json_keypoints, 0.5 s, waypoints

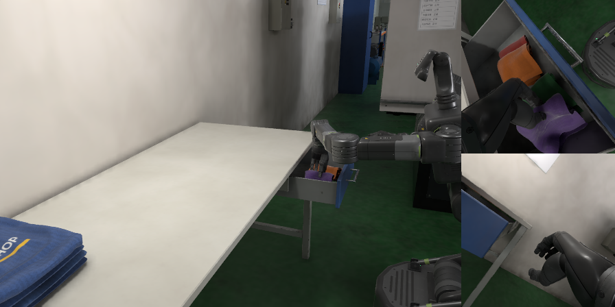R 367 -469 739, 71 2 -71, 71 0 71, 34, tips 15 22 124, 21 72 126, 4 72 125, -12 71 122, -27 74 109. L 540 -22 727, 0 47 -88, 0 88 47, 6, tips 14 -28 125, 21 -48 125, 4 -49 126, -12 -46 121, -28 -49 110. Base. Camera 243 1595 1405, 39 -86 -33, -91 -41 -3
{"right": {"points": [281.8, -471.5, 824.1, 347.5, -469.4, 720.1, 385.8, -469.5, 758.5], "thumb": [14.9, 22.4, 124.4], "index": [20.6, 71.6, 125.6], "middle": [4.4, 71.7, 125.5], "ring": [-12.4, 71.3, 121.6], "little": [-27.3, 73.5, 109.2]}, "left": {"points": [540.2, -78.1, 833.1, 539.8, -10.4, 733.2, 539.7, -32.9, 721.2], "thumb": [13.6, -28.3, 125.2], "index": [21.1, -48.2, 125.0], "middle": [4.5, -49.5, 126.3], "ring": [-12.0, -45.6, 120.9], "little": [-28.0, -48.9, 109.6]}, "base": [0.0, 0.0, 0.000]}

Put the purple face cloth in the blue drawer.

{"right": {"points": [281.8, -471.4, 824.1, 347.4, -469.3, 720.0, 386.0, -469.4, 758.6], "thumb": [14.8, 22.5, 124.4], "index": [20.6, 71.5, 125.7], "middle": [4.4, 71.7, 125.1], "ring": [-12.1, 70.7, 121.1], "little": [-27.4, 73.7, 109.2]}, "left": {"points": [540.1, -92.5, 823.6, 540.2, -33.6, 718.5, 540.2, -52.4, 710.0], "thumb": [20.8, -76.3, 101.0], "index": [18.0, -24.6, 112.1], "middle": [5.1, -35.3, 118.3], "ring": [-11.2, -41.9, 119.0], "little": [-27.9, -49.3, 109.5]}}
